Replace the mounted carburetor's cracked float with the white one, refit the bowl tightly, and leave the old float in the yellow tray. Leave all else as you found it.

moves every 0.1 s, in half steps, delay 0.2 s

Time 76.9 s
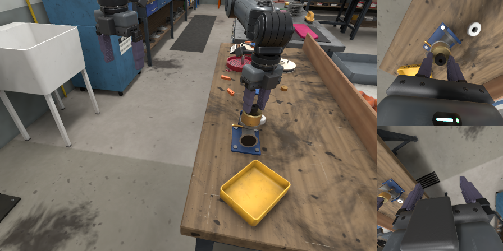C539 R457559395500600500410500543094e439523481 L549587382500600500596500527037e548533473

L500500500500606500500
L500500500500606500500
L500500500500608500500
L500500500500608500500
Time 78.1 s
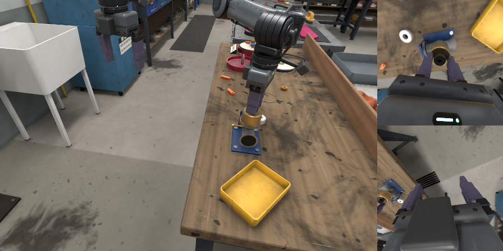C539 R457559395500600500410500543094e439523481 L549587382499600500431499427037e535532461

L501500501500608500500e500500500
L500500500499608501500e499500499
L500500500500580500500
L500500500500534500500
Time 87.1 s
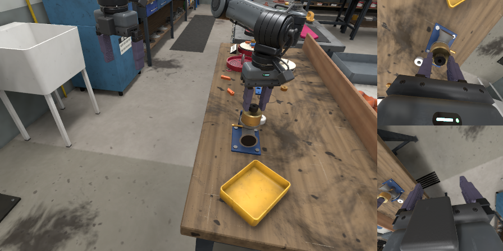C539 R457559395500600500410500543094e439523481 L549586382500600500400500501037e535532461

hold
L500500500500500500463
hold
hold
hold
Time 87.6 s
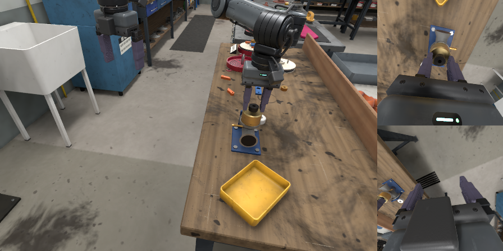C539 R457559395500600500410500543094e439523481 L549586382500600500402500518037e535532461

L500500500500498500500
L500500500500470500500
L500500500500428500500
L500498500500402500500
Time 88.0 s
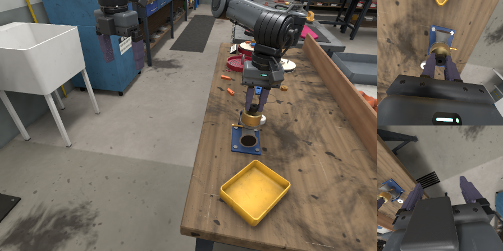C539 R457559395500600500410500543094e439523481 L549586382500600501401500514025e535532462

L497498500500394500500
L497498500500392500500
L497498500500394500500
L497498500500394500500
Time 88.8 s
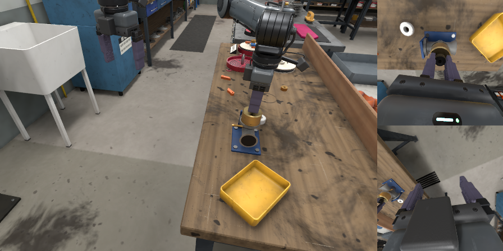C539 R458559395500600500410500543094e439523481 L550586383500600500475500403025e541533470

L497498497500394500500
L497498497500394500500
L497498497500394500500
L497498497500394500500
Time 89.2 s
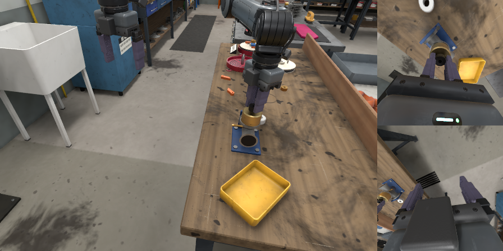C539 R458559396500600500410500543094e439523481 L550586383500600500563500422025e546533473

L497498497500394500500
L499498496500394500500
L499498496500394500500
L499496496500394500500
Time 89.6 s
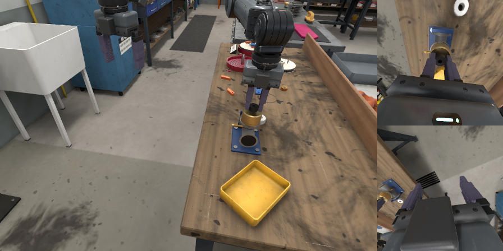C539 R457559396500600500410500543094e439523481 L549586383500600500600500493025e549533473

L499496496500392500500
L499496496500392500500
L499496496500394500500
L500496497500394500500
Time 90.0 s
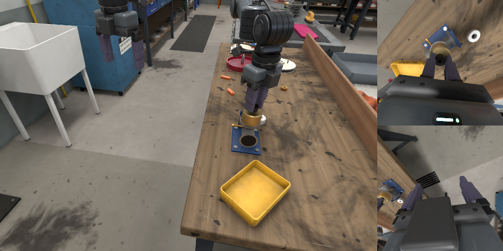C539 R457559396500600500410500543094e439523481 L549586383500600500580500560025e552533472

L500496497500394500500
L500496497500394500500
L500496497500394500500
L500496497500394500500
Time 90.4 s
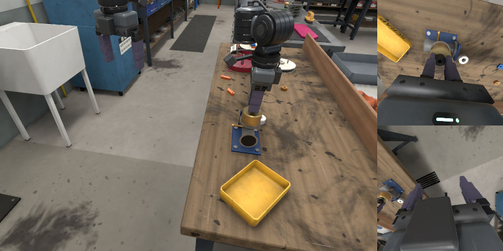C539 R457559395500600500410500543094e439523481 L549586383500600500510500599025e556533468

L500498500500394500500
L500500500500394500500
L500500500501394501500e509498486
L500500500501422501500
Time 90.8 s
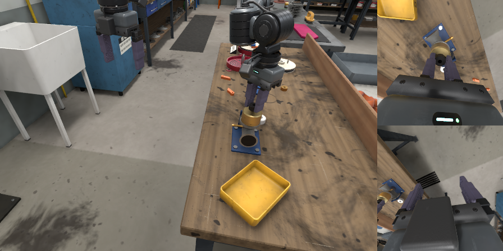C539 R457559395500600500410500543094e439523481 L549586382500600500434500575025e560532463

L500500500500466500500
hold
hold
L501488501500500500500e511498503
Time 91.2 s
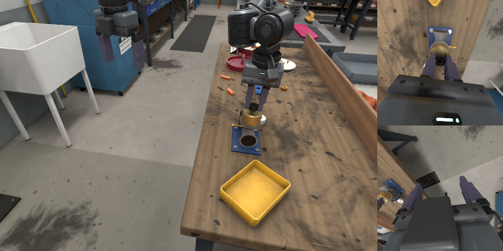C539 R457559395500600500410500543094e439523481 L549586382500600500404500529025e562532461

L506476500e520496506
L526474498500506500500e517498512
L548480498500514500500
L572494500500526500500
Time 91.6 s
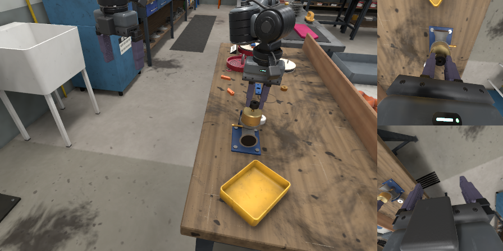C539 R457559395500600500410500543094e439523481 L550583382500600500404500528025e564531462

L586508498500540500500
L584530498500548500500
L574552499499548499500
L555574500500548497500
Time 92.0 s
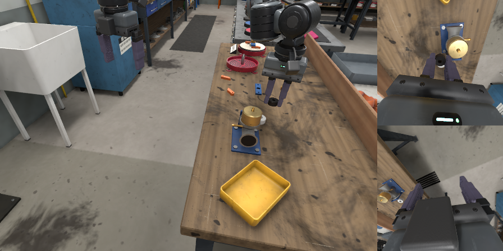C539 R458559395500600500410500543094e439523481 L565582382499600500412499547025e564532465

L538588500500550497500
L524594499499550499500
L514592500499546499500
L504578499499532499500
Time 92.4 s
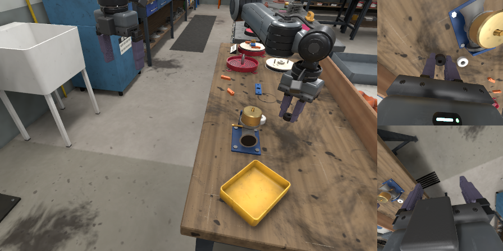C539 R457559395500600500410500543094e439523481 L578599382500600501439499579025e545533460

L499562499500518500500
L499542499500508500500
L500526500
L500512500
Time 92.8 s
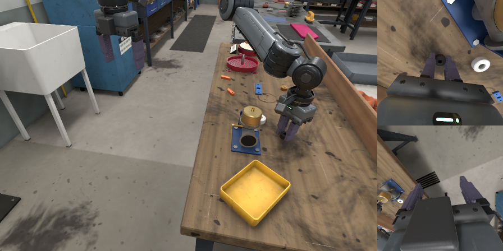C539 R457559395500600500410500543094e439523481 L579614382500600501456499590025e541532456

hold
hold
L499500499500500500540
L499500499500500500540
L500500500500500500540
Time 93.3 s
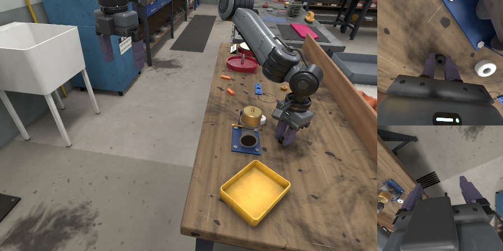C539 R457559395500600500410500543094e439523481 L579618382500600500457500590025e540532455

L500500500500500500540
L500500500500500500537
hold
hold
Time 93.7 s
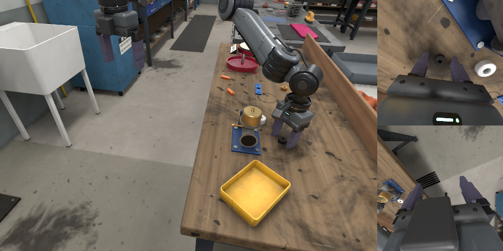C539 R457559395500600500410500543094e439523481 L579618382500600500457500590065e540532455

hold
hold
hold
L500492500
L501480501
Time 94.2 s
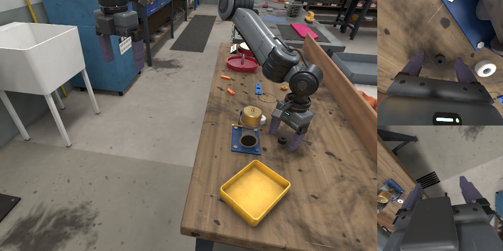C539 R457559395500600500410500543094e439523481 L579618382500600500457500590078e540532455

L501460501
L501438501
L500422500
L493410498500502500500
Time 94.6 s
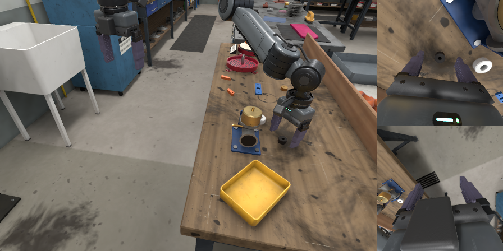C539 R457559395500600500410500543094e439523481 L579611382500600500457500590078e542533459

L480406500500510500500
L466410502501520501500
L446428502501524501500
L426454501500526500500e524498522
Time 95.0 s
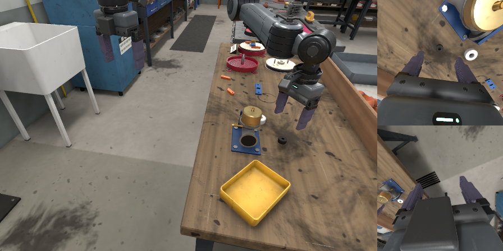C539 R457559395500600500410500543094e439523481 L577594382500600500460500592078e550533464

L414476502500526500500
L411492502501524501500
L424506501501520501500
L445518500500514500500
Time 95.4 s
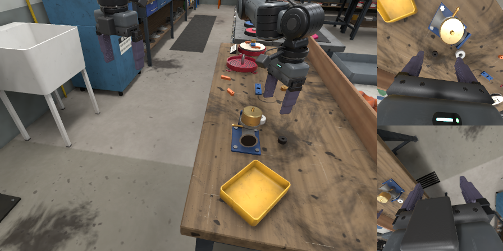C539 R457559395500600500410500543094e439523481 L562582382501600500478500598078e558533469

L467532501
L489546500
L497550500
L500540500
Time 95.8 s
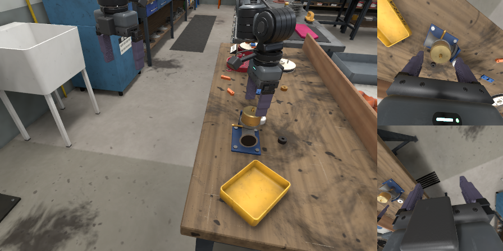C539 R457559395500600500410500543094e439523481 L549587382501600500489500599078e553533470

L500524500
hold
hold
hold
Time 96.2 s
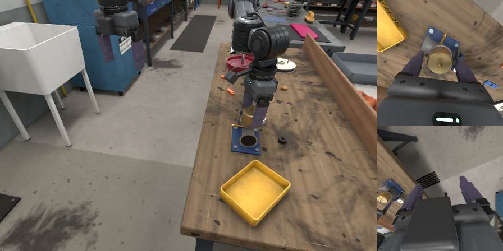C539 R457559395500600500410500543094e439523481 L549595383500600500489500599078e549533470

hold
L500500500500500500472
hold
hold
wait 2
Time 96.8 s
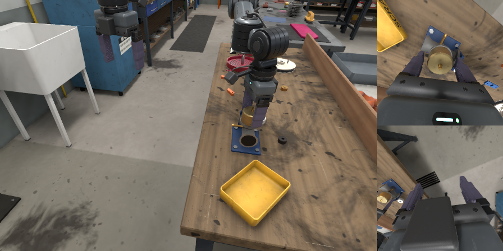C539 R457559395500600500410500543094e439523481 L549595382500600500489500599061e549533470

hold
L500498500
L500486500
L500472500
L501454499
